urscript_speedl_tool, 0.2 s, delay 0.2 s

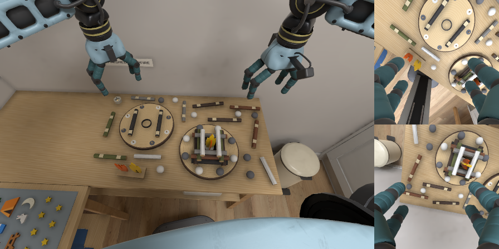R 216 339 343, -1 100 0, -98 -1 -20, 83, tips 19 -49 131, 19 50 131, -19 50 131, -19 -50 131. L -197 344 379, 0 100 0, 81 0 58, 83, tips 19 49 131, 19 -51 131, -19 -51 131, -19 51 131. Base. Camera 1464, 0 84 55, 100 0 0

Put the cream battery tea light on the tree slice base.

speedl(in_tool([0.020, -0.154, 0.181, 0.00, 0.00, 0.00]), a=5) # right
rq_move(143) # right
set_thumb([0.000, 0.035, 0.001]) # right
set_index([0.000, -0.027, 0.001]) # right
set_middle([0.000, -0.027, 0.001]) # right
set_ring([0.000, 0.027, 0.001]) # right
speedl(in_tool([-0.010, -0.105, 0.111, 0.00, 0.01, -1.36]), a=5) # left
rq_move(140) # left
set_thumb([0.000, -0.035, 0.000]) # left
set_index([0.000, 0.033, 0.000]) # left
set_middle([0.000, 0.033, 0.000]) # left
set_ring([0.000, -0.033, 0.000]) # left
set_base([0.000, 0.000, 0.00])
